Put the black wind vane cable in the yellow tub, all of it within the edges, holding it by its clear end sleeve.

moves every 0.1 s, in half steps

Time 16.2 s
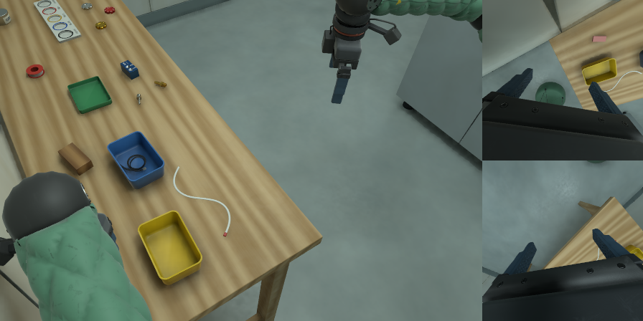C552 R556649421500600500490500400110e663633475 L450652304500600500510500600110e529616205

R503496497500500500496 L503496497
R497498497500506500500
R491500497502516501492e479498499
R478504496504526501500
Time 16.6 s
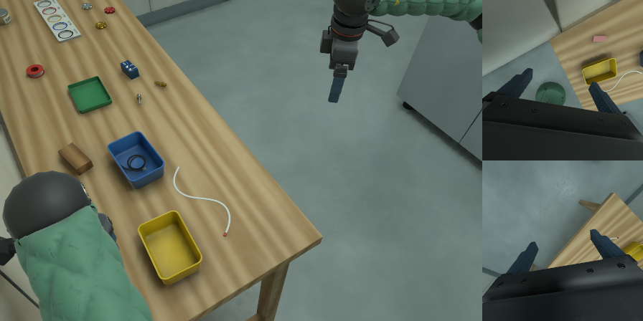C552 R554650420500600501483501402102e662633475 L451652304500600500510500600110e529615205

R465508496504534501495 L501498498
R451510495504538501500
R441514493504540501496
R435516491504540501500e443450481 L503498497
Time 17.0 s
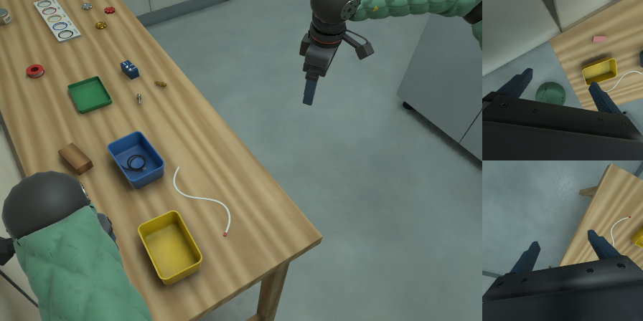C552 R545653420500600503460503408093e655627473 L450652304500600500510500600110e529616205

R431516492504540501496e438446478
R429516491504540501500e432450476
R429518491504540501496e429456474
R428518493506540502500e427458472
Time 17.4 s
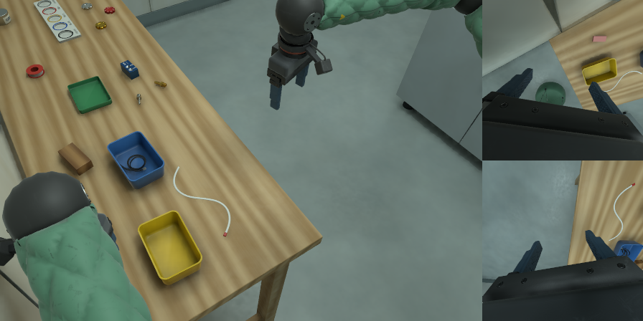C552 R528658418502600506433505426085e643618469 L450652304500600500510500600110e529616205

R428516493506540502495e422476474
R429516491504540501500e420488475
R429518491504538501496
R428518493506540502500
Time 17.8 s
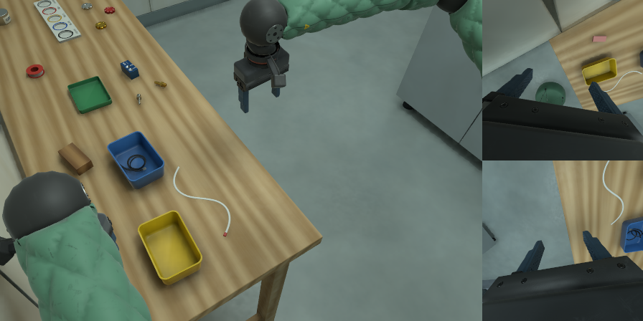C552 R513662417503600508415507448076e629613464 L450652304500600500510500600110e529615205

R429518491506540502496
R429516491504540501500e419478458
R429516491503540503496e420478456
R428516493505540504500e418486456
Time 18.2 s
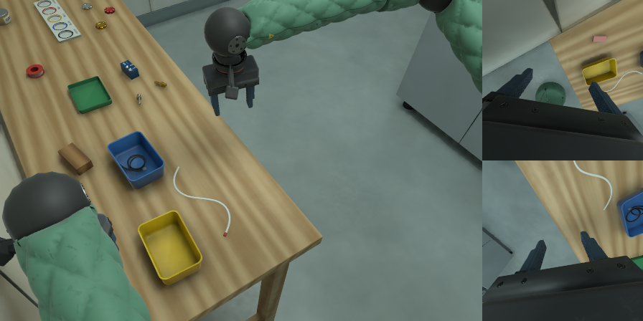C552 R499666416505599509404508472068e616608456 L450652304500600500510500600110e529615205

R431518492506538502495e416512461
R431518492504540501500e412524462
R429518491504540501496
R428516493506540502500
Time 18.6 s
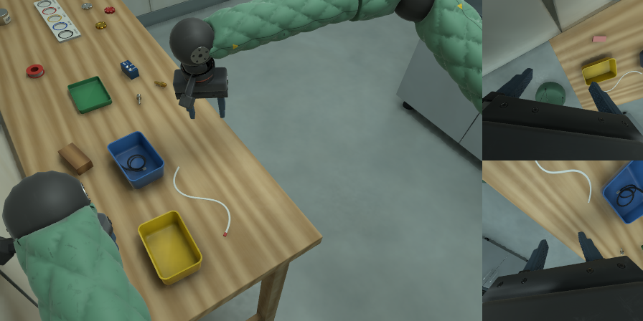C552 R482671415508599511400508504059e601609449 L450652304500600500510500600110e529615205

R429518489506540502496
R429518489506540502500
R431516492504538501496e415508435
R431516492504538501500e414514433
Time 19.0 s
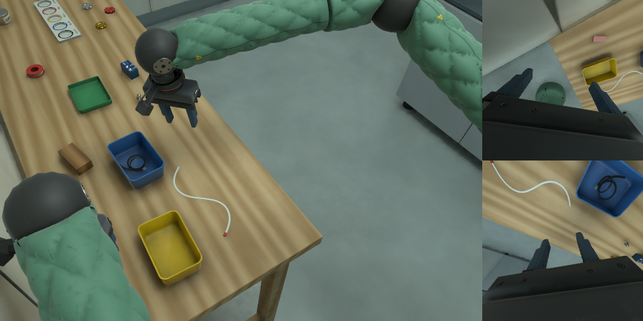C552 R467675413511599511406507532051e587610439 L450652304500600500510500600110e529615205

R429516491506540502495e413524430
R431522492506540502500e413532428
R432526493506540502496
R437532492506540502500
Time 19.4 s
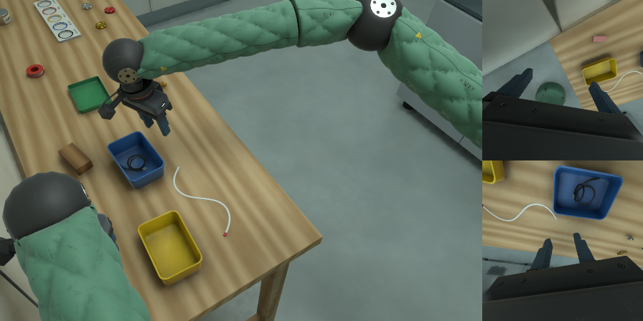C552 R453681412514598511419505558042e573613427 L450652304500600500510500600110e529615205

R441542492506540502496
R451550493505540504500
R464556493503538503500
R478554496504538501500
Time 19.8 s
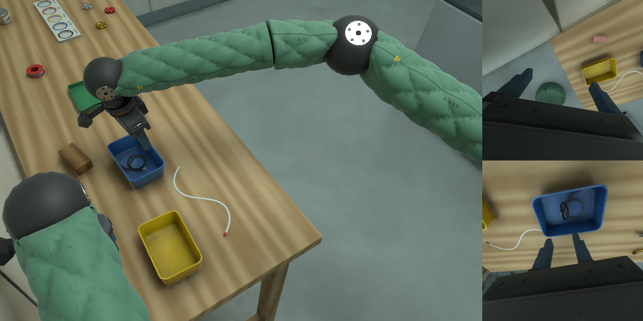C552 R443692411516598509438503579038e562620417 L450652304500600500510500600110e529615205

R489550496506540502500
R497536497506536502500
R501522496504528501500e471548479
R501510496502518501500e475546480
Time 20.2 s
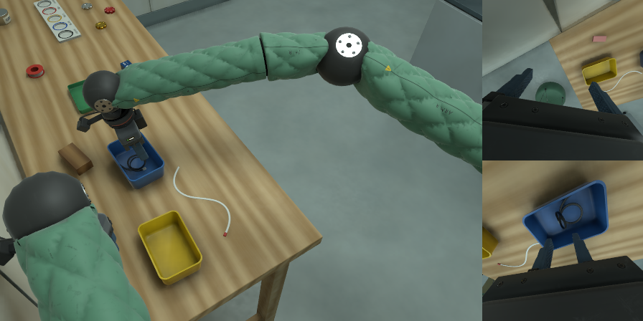C552 R441700410517598508459500591038e559626415 L450652304500600500510500600110e529615205

R503506499e477540481
hold
hold
R503494497
hold
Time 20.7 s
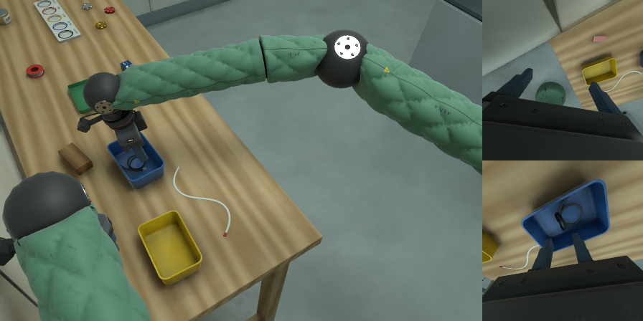C552 R441700410517598508460500592038e559628416 L450652304500600500510500600110e529615205

hold
R505492498
R506492496
hold
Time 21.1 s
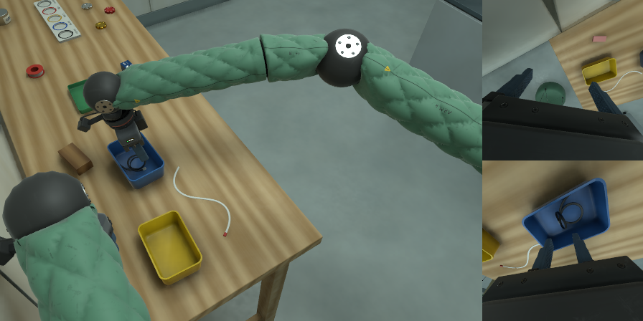C552 R442700410517598508460500592038e559627416 L450652304500600500510500600110e529615205

R503494497
hold
hold
R504516501500498500500
R503536503500494500500
